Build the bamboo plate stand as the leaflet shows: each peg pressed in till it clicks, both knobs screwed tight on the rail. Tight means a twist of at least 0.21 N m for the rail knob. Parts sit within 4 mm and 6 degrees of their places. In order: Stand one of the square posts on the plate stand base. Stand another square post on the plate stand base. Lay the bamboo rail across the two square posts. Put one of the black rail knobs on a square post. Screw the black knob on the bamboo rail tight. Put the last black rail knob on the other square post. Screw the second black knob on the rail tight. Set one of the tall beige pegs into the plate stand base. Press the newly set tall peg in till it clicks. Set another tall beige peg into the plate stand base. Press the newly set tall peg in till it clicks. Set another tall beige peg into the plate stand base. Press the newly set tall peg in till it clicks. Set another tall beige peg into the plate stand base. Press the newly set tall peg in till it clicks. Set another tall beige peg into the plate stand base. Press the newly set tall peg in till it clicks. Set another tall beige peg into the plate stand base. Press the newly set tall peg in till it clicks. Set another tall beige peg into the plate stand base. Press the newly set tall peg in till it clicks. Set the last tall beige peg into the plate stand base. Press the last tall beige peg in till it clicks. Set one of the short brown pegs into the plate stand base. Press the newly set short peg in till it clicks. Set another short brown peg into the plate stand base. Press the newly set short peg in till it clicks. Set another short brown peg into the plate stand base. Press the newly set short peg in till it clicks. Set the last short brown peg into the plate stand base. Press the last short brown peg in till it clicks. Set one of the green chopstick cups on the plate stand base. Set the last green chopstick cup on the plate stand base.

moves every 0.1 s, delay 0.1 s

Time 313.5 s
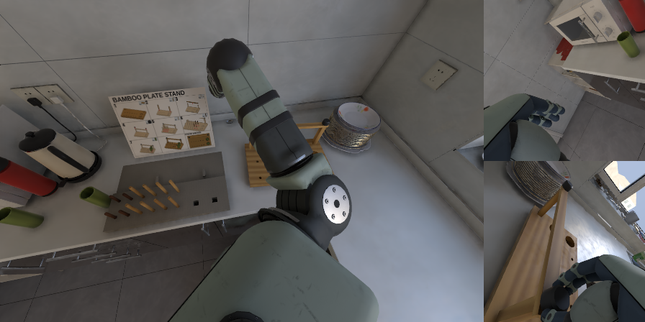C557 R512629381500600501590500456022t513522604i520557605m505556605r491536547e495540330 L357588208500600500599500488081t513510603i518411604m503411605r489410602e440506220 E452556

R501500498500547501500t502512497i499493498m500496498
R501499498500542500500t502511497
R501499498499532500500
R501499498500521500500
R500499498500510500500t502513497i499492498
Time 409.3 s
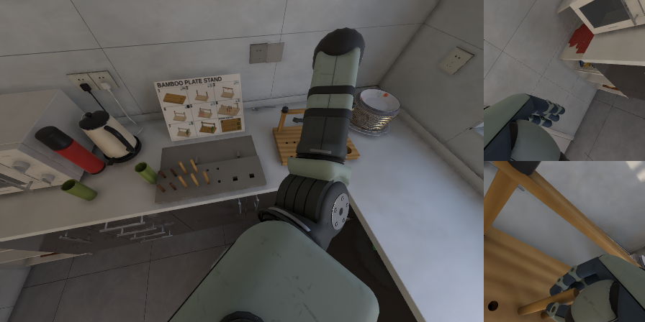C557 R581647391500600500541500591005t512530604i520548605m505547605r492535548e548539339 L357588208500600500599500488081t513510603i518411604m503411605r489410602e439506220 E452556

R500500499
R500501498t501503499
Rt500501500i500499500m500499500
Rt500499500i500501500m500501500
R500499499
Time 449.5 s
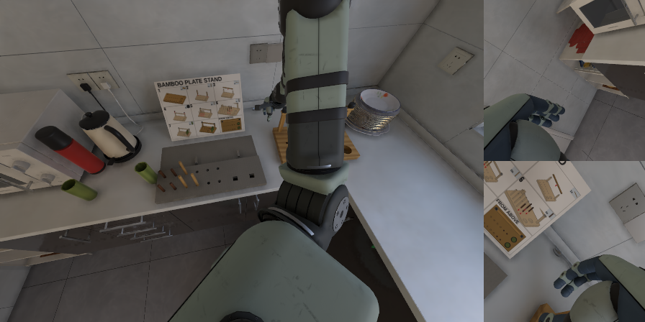C557 R526620388500600500486500599030t512518605i520561605m505561605r492534555e524517323 L357588208500600500599500488081t513510603i518411604m503411605r489410602e440506220 E452556

R451502478500487500500
R452503476500487500500
R453503474500487500500
R454504472500487500500
R456505472500487501500
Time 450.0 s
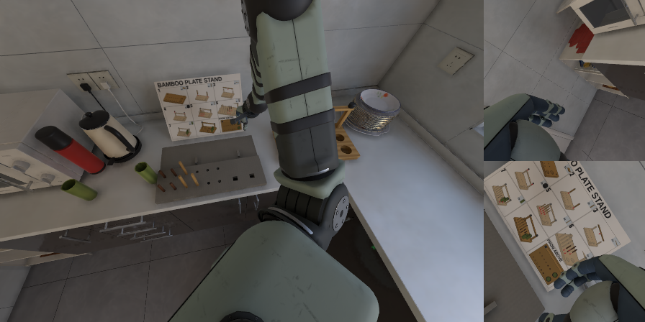C557 R499622376501600500462500592030t512518605i520561605m505561605r492534555e511515317 L357588208500600500599500488081t513510603i518411604m503411605r489410602e440506220 E452556

R456506470500486501500
R458506468500486500500
R459507466499486500500
R460508465499487500500
R461509463500487501500
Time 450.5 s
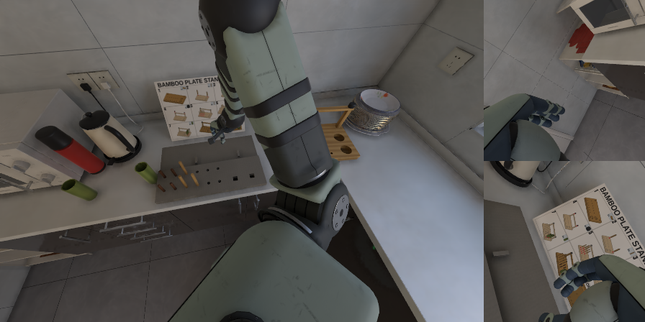C557 R475626359500600500439500579030t512518605i520561605m505561605r492534555e500516310 L357588208500600500599500488081t513510603i518411604m503411605r489410602e440506220 E452556

R463510462500486501500
R465513460500485500500
R468514461500486500500
R473515464499488501500e483510493
R477516469499489501500e490510503
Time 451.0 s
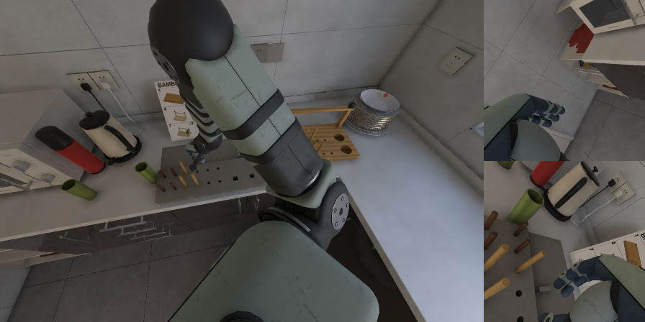C557 R455633338500600500421500561030t512518605i520561605m505561605r492534555e488520301 L357588208500600500599500488081t513510603i518411604m503411605r489410602e440506221 E452556

R485515478500492500500e492510506
R493512488500496500500
R498507495
R500502499
R501500499
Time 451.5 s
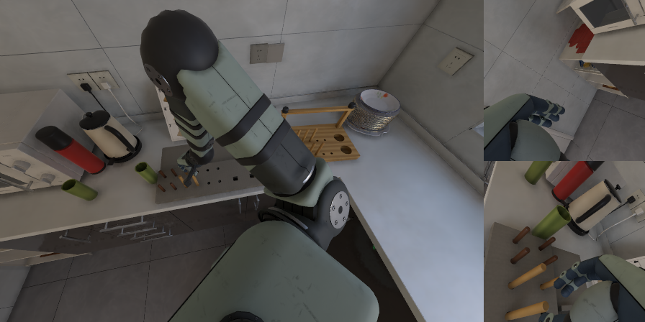C557 R449639330500600500415501553030t512518605i520561605m505561605r492534555e483525302 L357588208500600500599500488081t513510603i518411604m503411605r489410602e440506220 E452556

hold
hold
hold
R502500501
R502500502
hold
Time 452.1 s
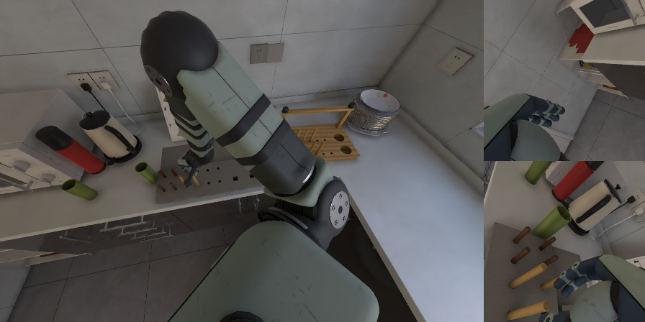C557 R449639330500600500415500553030t512518605i520561605m505561605r492534555e483525302 L357588208500600500599500488081t513510603i518411604m503411605r489410602e440506221 E452556

hold
hold
R502505499t500504500i500496500m500497500
R502511499501499501500t500508500i500492500m500493500
R502512499t500511500i500490500m500491500
R502511500t500505500i500494500m500490500
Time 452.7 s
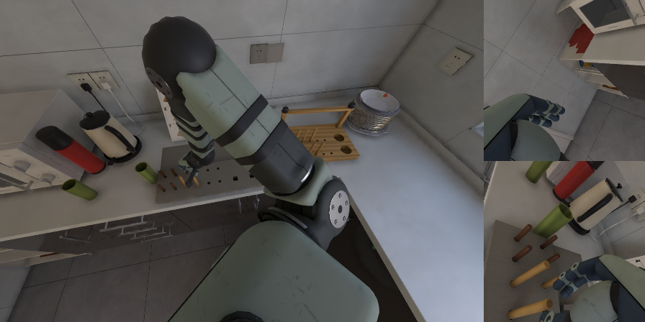C557 R449642330500600500415500553024t512521605i520557606m505558605r492534555e482527304 L357588208500600500599500488081t513510603i518411604m503411605r489410602e440506221 E452556

R501509500t500505500i500494500m500495500
R501507500t500502500i500498500m500500499
R501504499t501507498i499496499m500499499r500500499
Rt500502499i500499499m500499500r500499500
Rt500503499i500497499m500499500
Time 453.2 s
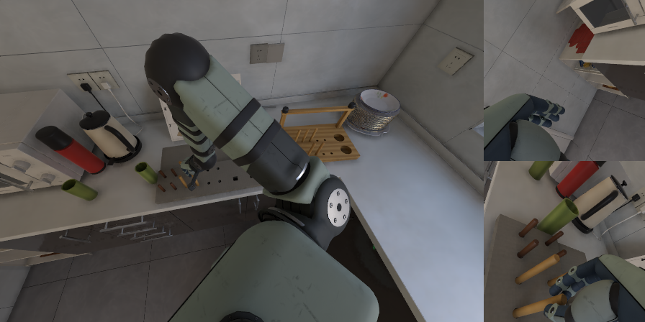C557 R449646330500600500415499552008t513529605i520549606m505550604r492534555e480531306 L357588208500600500599500488081t513510603i518411604m503411605r489410602e440506221 E452556

Rt500507498i499495499m500498499r500500499
Rt501512496i499494498m500496498r500500497
R501498500m500495498
R501493500i499495498r500500498
R502488500r500500498
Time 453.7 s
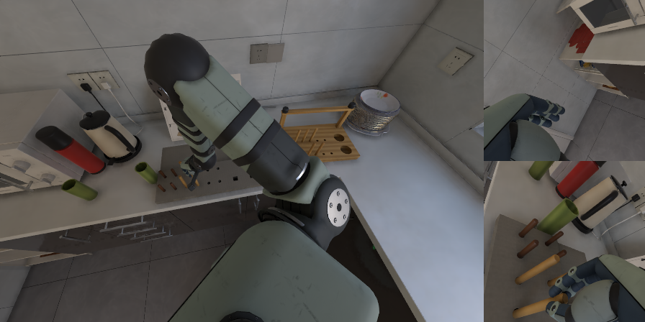C557 R449646330500600500415499552004t513532604i520547605m505550604r492533553e480531306 L357588208500600500599500488081t513510603i518411604m503411605r489410602e440506221 E452556

R502485499r500500498
R501484499r500500498
R501486500
R501488500t501509497r500500498
R501493500
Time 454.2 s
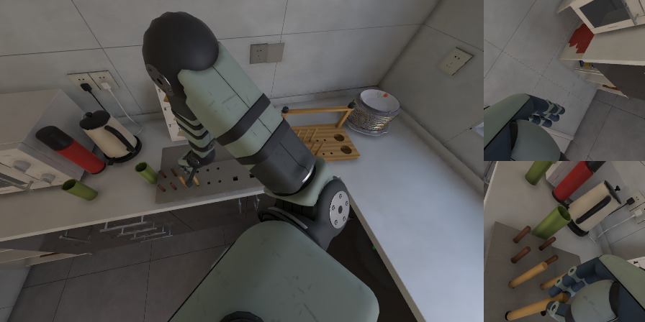C557 R449639330499600500415499552004t513532604i520547605m505550605r492534550e483525303 L357588208500600500599500488081t513510603i518411604m503411605r489410602e440506221 E452556

hold
Ri499496499r500501499
hold
R502498500t501508498
R503492503500501500500t501507498m500496498r500501499
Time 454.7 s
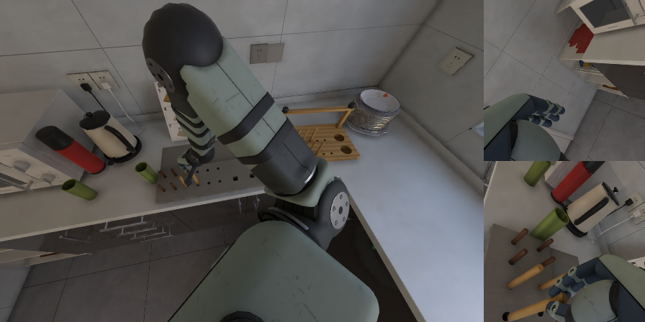C557 R449637330500600500415499552004t513532604i520547605m505549605r492534548e484523302 L357588208500600500599500488081t513510603i518411604m503411605r489410602e440506221 E452556

R506486508500503500500t501506498i499497499
R514484517500507500500
R523485527500510500500t500506498m499497499r500501500
R530487535500513500500i499498499
R535489539500515500500t500505498
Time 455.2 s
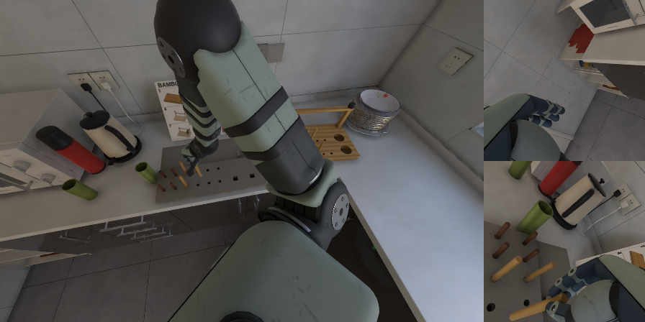C557 R455631338500600500420500560004t513531604i520547605m505549604r492535547e491519303 L357588208500600500599500488081t513510603i518411604m503411605r489410602e440506221 E452556

R539491538500516500500
R541493536500516500500
R543493533500516500500
R545494531500516500500
R546496527501516500500
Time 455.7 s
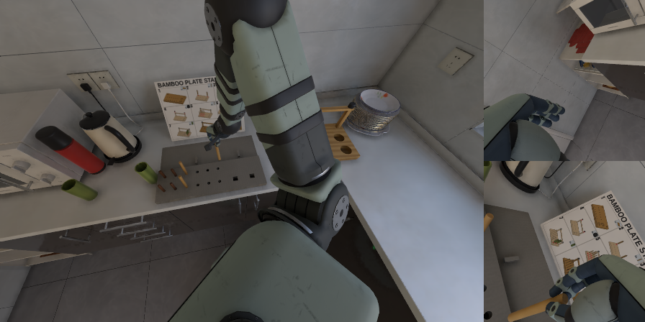C557 R476627358500600500441500581005t513531604i520547605m505549604r492536547e503515311 L357588208500600500599500488081t513510603i518411604m503411605r489410602e440506220 E452556

R548496525501516500500
R549496522500516500500
R551497519500516500500
R552497516500516499500
R553498514500516499500
